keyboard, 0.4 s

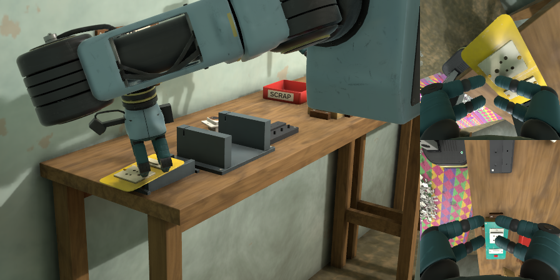R 265 290 1483, 0 100 0, -79 0 62, 14, tips 19 -15 109, 19 15 109, -19 15 109, -19 -15 110. L -95 402 1047, 15 98 9, -23 -5 97, 12, tips 19 14 109, 19 -14 109, -19 -14 109, -19 14 109. Base. Camera 434, 0 31 95, 100 0 0

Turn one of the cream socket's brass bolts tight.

R> x1 L> a12 w10 k2 q47 l3 x1
